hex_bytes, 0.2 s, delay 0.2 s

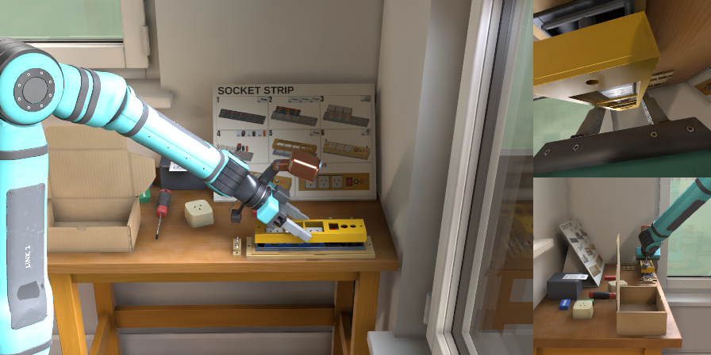R 86 860 1380, 78 63 2, -2 0 100, 60. Base. Camera 918, 0 47 88, 100 0 0

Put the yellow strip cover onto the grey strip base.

82D80C8208008008008C9800800800
